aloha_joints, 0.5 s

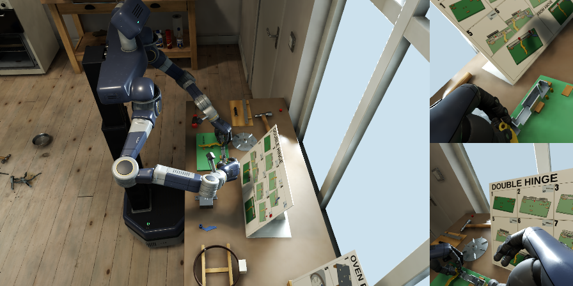R joints 103 76 -100 84 142 -66 -23, 385 -372 1042, -7 82 -58, 100 8 0, 27, tips 16 25 124, 24 67 125, 7 67 125, -10 40 66, -22 39 59. L joints 10 39 -80 94 15 -65 49, 414 -128 903, -2 -15 -99, -85 52 -6, 5, tips 15 -37 124, 24 -56 125, 6 -58 125, -10 -43 56, -22 -42 50. Torso joints 652. Base. Camera 218 -1193 2077, 10 67 -74, 99 -14 0
[0.179, 0.679, -1.400, 1.634, 0.260, -1.127, 0.857, 0.05, 0.015, -0.037, 0.124, 0.024, -0.056, 0.125, 0.006, -0.058, 0.125, -0.010, -0.043, 0.056, -0.022, -0.042, 0.050, 1.793, 1.326, -1.740, 1.458, 2.472, -1.157, -0.409, 0.28, 0.016, 0.025, 0.124, 0.024, 0.067, 0.125, 0.007, 0.067, 0.125, -0.010, 0.040, 0.066, -0.022, 0.039, 0.059, 0.652, 0.000, 0.000, 0.000]

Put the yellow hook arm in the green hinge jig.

[0.184, 0.663, -1.408, 1.614, 0.247, -1.102, 0.854, 0.00, 0.018, -0.052, 0.119, 0.022, -0.048, 0.122, 0.006, -0.050, 0.121, -0.010, -0.043, 0.056, -0.021, -0.042, 0.050, 1.792, 1.326, -1.740, 1.458, 2.472, -1.157, -0.409, 0.28, 0.015, 0.026, 0.124, 0.024, 0.067, 0.125, 0.007, 0.067, 0.125, -0.010, 0.040, 0.066, -0.021, 0.039, 0.059, 0.652, 0.000, 0.000, 0.000]
